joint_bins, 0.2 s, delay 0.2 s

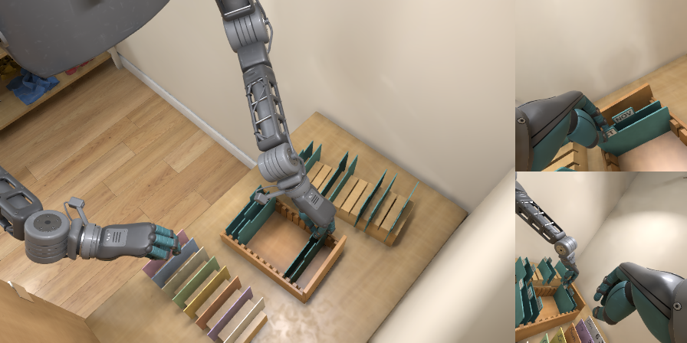R joints -41 18 5 127 77 -41 -69, 331 -178 300, 36 35 -86, 61 61 50, 10, tips 15 34 124, 24 59 125, 6 59 126, -10 40 66. L joints 3 13 -37 85 -22 -53 60, 481 114 123, 7 -2 -100, -98 -17 -7, 0, tips 14 -41 124, 25 -53 126, 6 -54 125, -10 -43 55. Torso joints 748. Base. Camera 693 -222 1063, -40 33 -86, 71 70 -7

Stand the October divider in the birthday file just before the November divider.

128 128 128 128 128 128 128 25 128 128 128 128 128 128 128 128 128 128 128 128 128 128 128 129 128 128 128 12 128 132 129 128 124 128 128 124 128 128 128 128 128 128 128 128
